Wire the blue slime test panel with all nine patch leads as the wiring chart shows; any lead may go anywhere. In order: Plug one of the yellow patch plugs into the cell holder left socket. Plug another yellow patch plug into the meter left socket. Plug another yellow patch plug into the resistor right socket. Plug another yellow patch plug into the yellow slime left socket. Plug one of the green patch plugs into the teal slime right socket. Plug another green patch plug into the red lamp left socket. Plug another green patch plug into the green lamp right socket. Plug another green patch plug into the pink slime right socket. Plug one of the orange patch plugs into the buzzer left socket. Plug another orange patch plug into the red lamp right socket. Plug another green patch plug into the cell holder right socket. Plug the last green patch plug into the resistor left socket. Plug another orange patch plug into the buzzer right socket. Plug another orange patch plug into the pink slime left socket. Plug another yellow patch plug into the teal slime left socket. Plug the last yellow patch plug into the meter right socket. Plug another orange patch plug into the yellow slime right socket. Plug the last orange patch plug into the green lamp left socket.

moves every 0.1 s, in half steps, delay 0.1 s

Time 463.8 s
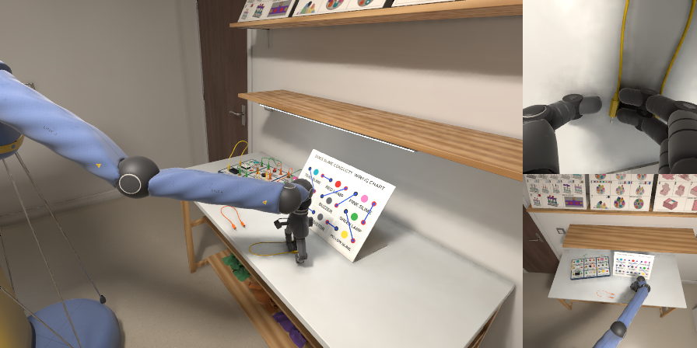C525 R535673448500600500485500599021t500478659i515521660m485521660e415584426

hold
R494496501
R494500501
R494502503500500502500
R496494498500500500500
hold
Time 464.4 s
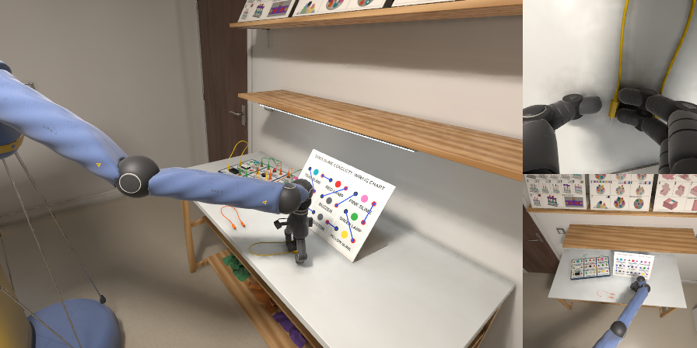C525 R535673448500600500485500599021t500478658i515521660m485521660e415584426

hold
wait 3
Rt500505500i500495500m500495500
R494494503500500502500
Ri500495500m500495500
Rt500503500i500495500m500495500
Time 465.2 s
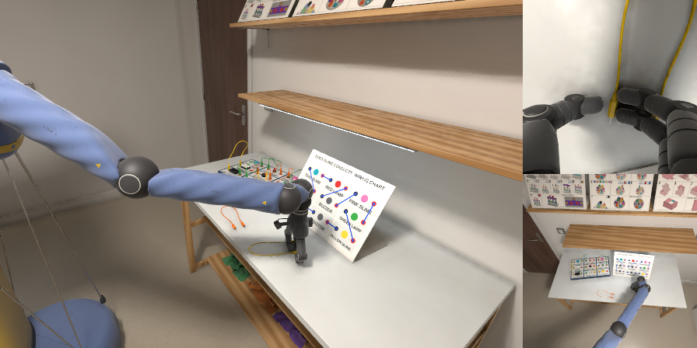C525 R535673448499600500485500599013t500482658i515517660m485517660e415584426

Rt500503500i500495500m500495500
Rt500503500i500495500m500495500
Rt500504500i500495500m500495500
R496496500t500499500i500498500m500498500
Rt500501499i500499499m500499499
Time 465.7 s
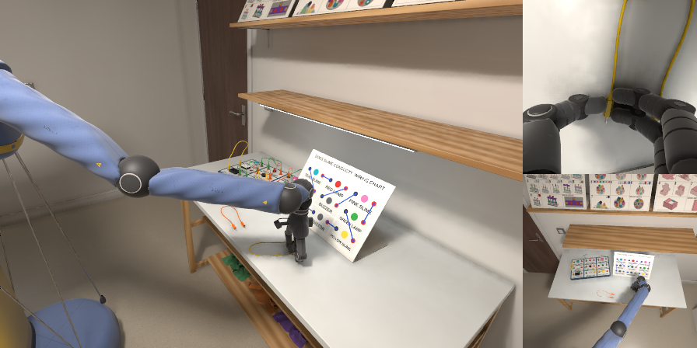C525 R535673448499600500485500599005t500485659i515512660m485512660e415584426

R496498500t500503498i500497498m500497498
Rt500504498
hold
R494498501
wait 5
R496488500
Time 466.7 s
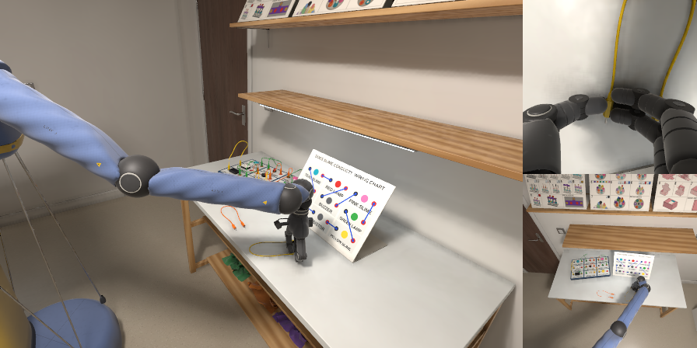C525 R535673448499600500485500599004t500485658i515511660m485511660e415584426

R496480500500502498500
R496464502500510498500
R497446506502518496500t500503499m500497499
R499422508503530492500t500504498i500497499
R499406508505544489500m500496499
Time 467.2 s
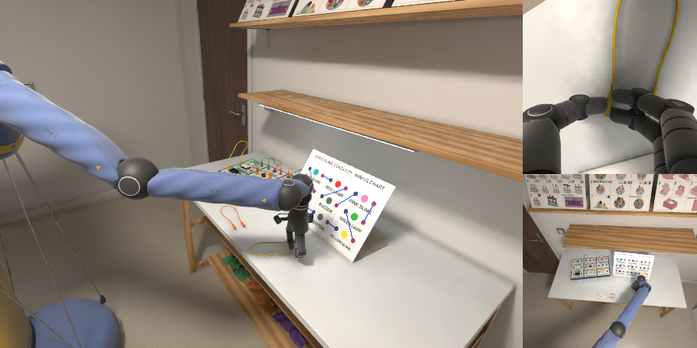C525 R535664448502600501495499600003t500485658i515510660m485510660e411589429

R500392514509560487500t500505497i500496498m500496498
R498380516510570485500
R492374519514576484500
R488370522520580483500
R483368524526580483500
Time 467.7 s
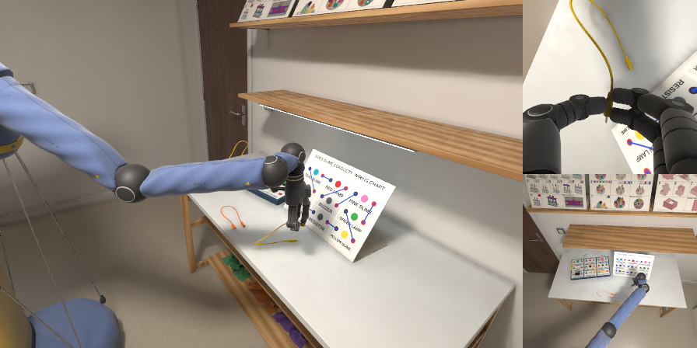C525 R535635451518598506551486585002t500486658i515510660m485510660e401599445

R479366527528580485500
R477364529533578486500
R475364529537576486500
R475366529541574487500
R475366527543574491500
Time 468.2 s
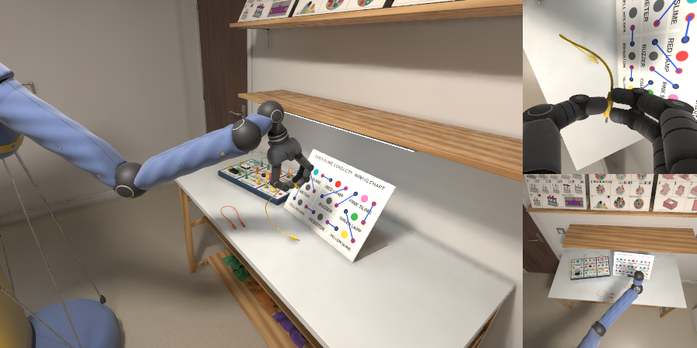C525 R531600458539591515588459522002t500486658i515510660m485510660e393603460

R477364529547572492500
R477364529549570492500
R475364529554566494500
R475364529556564495500
R477370527556560495500e515478520
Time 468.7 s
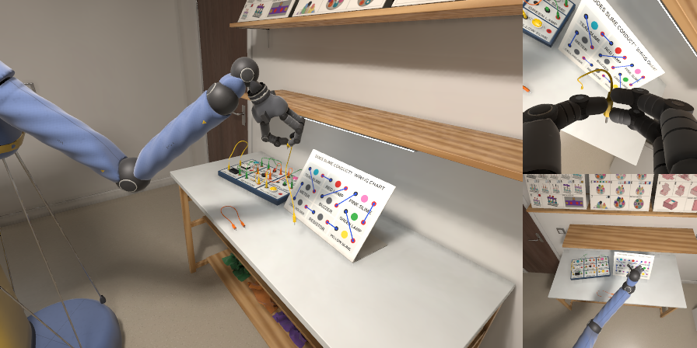C525 R525564466557579524575462446002t500486658i515510660m485510660e394600467

R477378525556554497500
R481394522550544498500
R484414518540536499500
R488438514530526498500
R491458507520516500500
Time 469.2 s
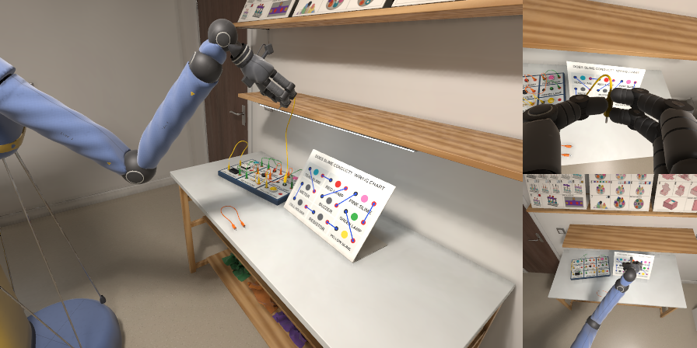C525 R521537471569566528543494410002t500486658i515510660m485510660e397596469

R495478505510506499500
hold
hold
hold
hold
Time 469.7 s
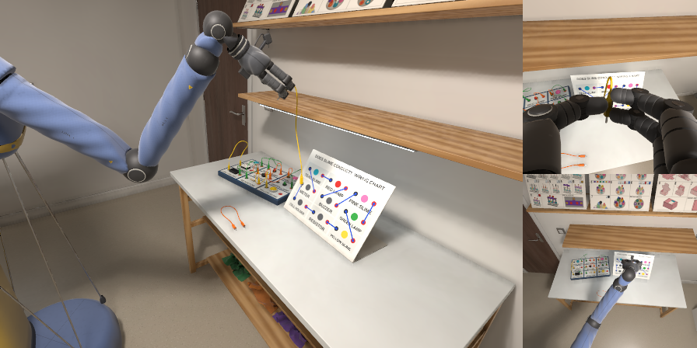C525 R521533472571564530538500408002t500486658i515510660m485510660e397595470

hold
R496498502
R497498504
hold
hold
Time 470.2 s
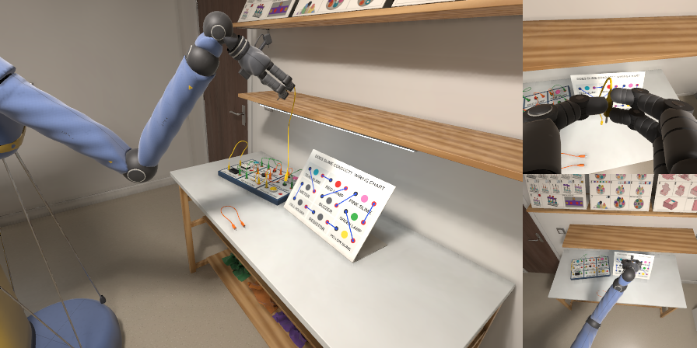C525 R521534473571564530538500408002t500486658i515510660m485510660e397596470

hold
hold
B501506504
B503516511
B505527518
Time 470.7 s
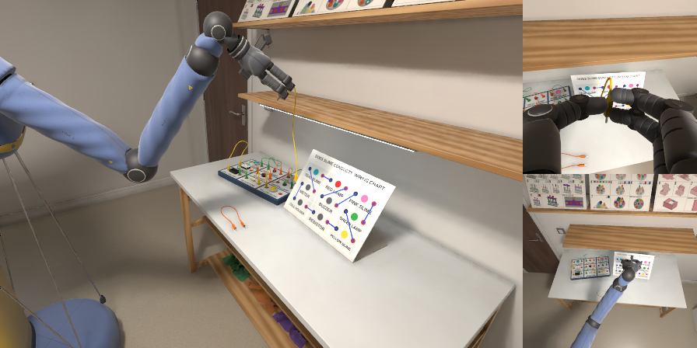C525 R520534475571564531539500408002t500486658i515510660m485510660e396596476

B506538524
B507548531
B509556536
B510561540
B510564543
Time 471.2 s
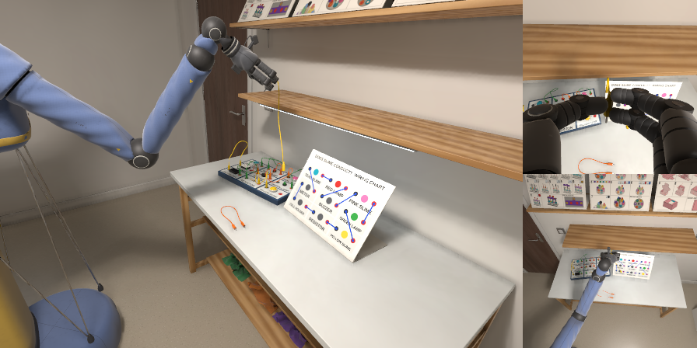C525 R507534528567564538549500413002t500486658i515510660m485510660e382596516

B509566544
B509566543
B510563541
B509557538
B508549533
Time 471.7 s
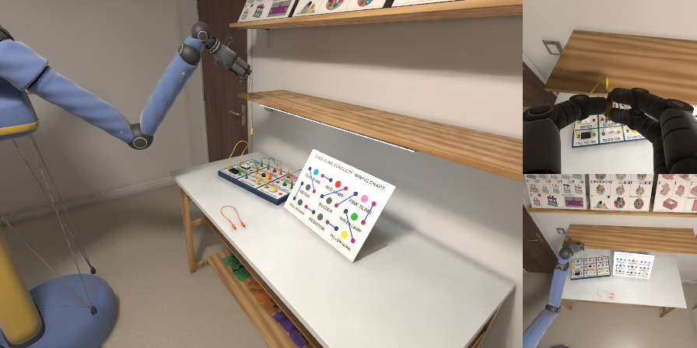C525 R481533591561564547561500421002t500486658i515510660m485510660e363596556

B507541527
B505531520
B503519512
hold
hold
